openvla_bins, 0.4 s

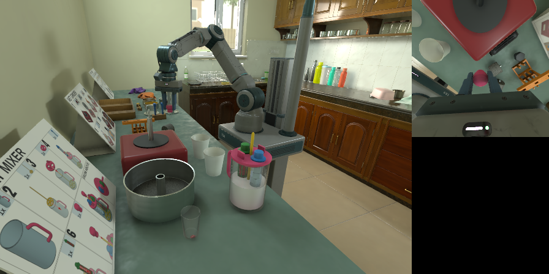R -164 -136 976, -2 92 38, -97 -11 21, 32. Base. Camera 447, 1 -93 -38

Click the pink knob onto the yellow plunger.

183 144 58 128 128 128 52 128 128 128
